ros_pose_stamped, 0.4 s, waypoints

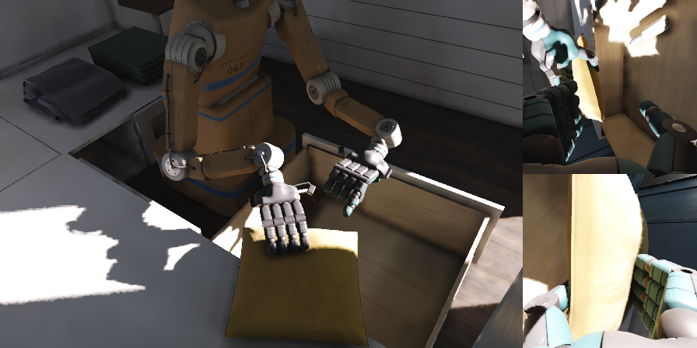R 650 -451 375, 63 -59 -50, 36 -35 86, 92, tips 0 -60 180, 43 57 183, 14 57 183, -14 57 183, -43 57 183. L 694 -198 360, -6 -91 -41, 2 41 -91, 113, tips 0 70 181, 43 -68 184, 14 -68 184, -14 -68 184, -43 -68 184. Camera 1056 -993 1263, -48 56 -67, 79 60 -7
right_pose: {position: {x: 0.6503, y: -0.4505, z: 0.3747}, orientation: {x: 0.798, y: 0.340, z: 0.200, w: 0.456}}
right_gripper: {position: 0.0918}
right_thumb: {thumb_x: 0.0000, thumb_y: -0.0604, thumb_z: 0.1799}
right_index: {index_x: 0.0427, index_y: 0.0572, index_z: 0.1832}
right_middle: {middle_x: 0.0142, middle_y: 0.0572, middle_z: 0.1832}
right_ring: {ring_x: -0.0142, ring_y: 0.0572, ring_z: 0.1832}
right_little: {little_x: -0.0427, little_y: 0.0572, little_z: 0.1832}
left_pose: {position: {x: 0.6940, y: -0.1983, z: 0.3599}, orientation: {x: -0.026, y: -0.838, z: 0.544, w: 0.022}}
left_gripper: {position: 0.1130}
left_thumb: {thumb_x: 0.0000, thumb_y: 0.0705, thumb_z: 0.1805}
left_index: {index_x: 0.0427, index_y: -0.0683, index_z: 0.1838}
left_middle: {middle_x: 0.0142, middle_y: -0.0683, middle_z: 0.1838}
left_ring: {ring_x: -0.0142, ring_y: -0.0683, ring_z: 0.1838}
left_little: {little_x: -0.0427, little_y: -0.0683, little_z: 0.1838}

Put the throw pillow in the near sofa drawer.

right_pose: {position: {x: 0.5973, y: -0.4017, z: 0.3764}, orientation: {x: 0.800, y: 0.342, z: 0.196, w: 0.453}}
right_gripper: {position: 0.0759}
right_thumb: {thumb_x: 0.0000, thumb_y: -0.0317, thumb_z: 0.1769}
right_index: {index_x: 0.0427, index_y: 0.0415, index_z: 0.1822}
right_middle: {middle_x: 0.0142, middle_y: 0.0415, middle_z: 0.1822}
right_ring: {ring_x: -0.0142, ring_y: 0.0415, ring_z: 0.1822}
right_little: {little_x: -0.0427, little_y: 0.0415, little_z: 0.1822}
left_pose: {position: {x: 0.6940, y: -0.1983, z: 0.3597}, orientation: {x: -0.026, y: -0.838, z: 0.544, w: 0.022}}
left_gripper: {position: 0.1147}
left_thumb: {thumb_x: 0.0000, thumb_y: 0.0718, thumb_z: 0.1800}
left_index: {index_x: 0.0427, index_y: -0.0684, index_z: 0.1837}
left_middle: {middle_x: 0.0142, middle_y: -0.0684, middle_z: 0.1837}
left_ring: {ring_x: -0.0142, ring_y: -0.0684, ring_z: 0.1837}
left_little: {little_x: -0.0427, little_y: -0.0684, little_z: 0.1837}
